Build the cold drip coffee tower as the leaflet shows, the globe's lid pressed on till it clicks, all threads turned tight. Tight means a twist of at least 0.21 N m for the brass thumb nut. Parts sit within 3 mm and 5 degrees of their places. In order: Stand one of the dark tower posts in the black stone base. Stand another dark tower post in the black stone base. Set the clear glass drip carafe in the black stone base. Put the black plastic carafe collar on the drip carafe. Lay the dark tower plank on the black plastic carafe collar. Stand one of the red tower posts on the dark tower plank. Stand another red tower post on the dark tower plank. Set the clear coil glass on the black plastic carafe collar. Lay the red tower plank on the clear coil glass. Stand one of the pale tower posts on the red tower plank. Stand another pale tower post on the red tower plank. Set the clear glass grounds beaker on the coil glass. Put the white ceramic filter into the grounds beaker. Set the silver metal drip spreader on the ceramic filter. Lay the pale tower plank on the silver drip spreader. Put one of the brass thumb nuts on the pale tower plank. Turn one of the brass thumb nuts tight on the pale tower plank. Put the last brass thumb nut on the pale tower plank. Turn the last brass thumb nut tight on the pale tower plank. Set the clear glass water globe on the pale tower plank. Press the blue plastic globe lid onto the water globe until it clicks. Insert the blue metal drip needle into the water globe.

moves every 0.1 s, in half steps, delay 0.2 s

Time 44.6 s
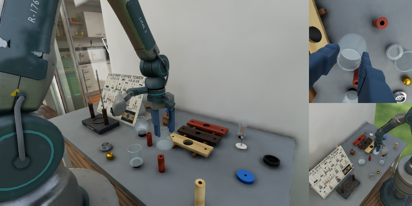C520 R499580381499600500405499468039e464441334

R484398537
R477402551
R470416570
R464432584
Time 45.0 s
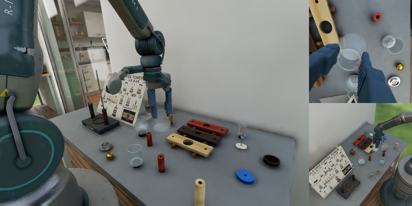C520 R496561386500600500405500468039e456437326

R459450594
R455462598
R453472601
R453476603
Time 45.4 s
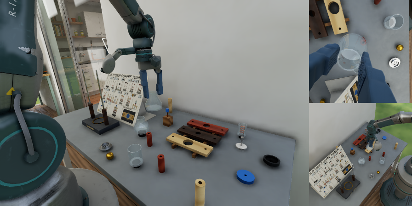C520 R489548404500600499405500468039e452437328

R453478605
R455478604
R455478604
R453478603
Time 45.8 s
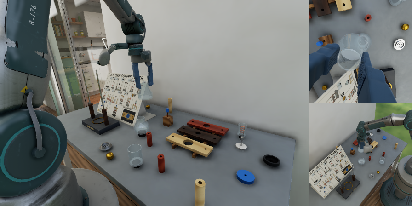C520 R479544426500600499405499467039e452441341

R447478599
R441476595
R430474586
R420474574
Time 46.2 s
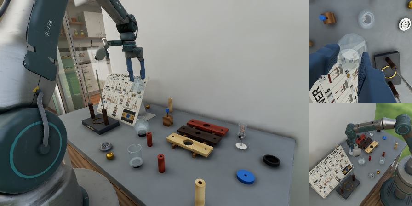C520 R468539447500600499405499467039e450449355

R407476555
R398476537
R391478518502502502500
R388480502
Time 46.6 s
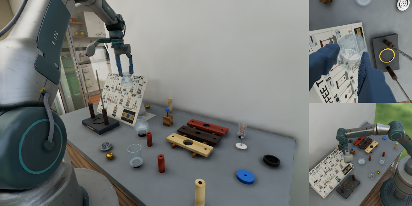C520 R451535461500600499406500467039e444457367

R387482488
R387484480
R389494478
R395506477
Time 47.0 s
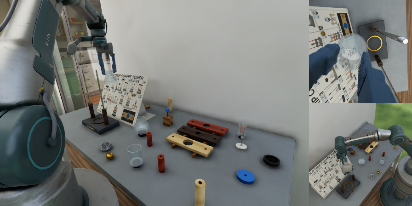C520 R427532462500600499405499468039e435457368

R417524482
R443540487
R474564491
R492582496
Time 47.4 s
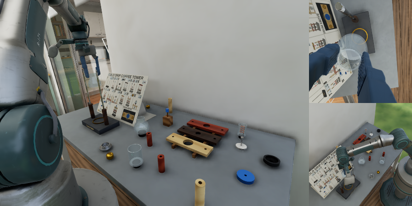C520 R407535458500600499405499468039e426456366

R500594496
R502594496502498500500
R502592496
R500590496
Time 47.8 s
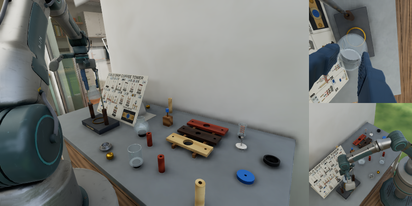C520 R405553458499600499405499468039e424459368

R500590498
R500586498
R502568496
R502546496
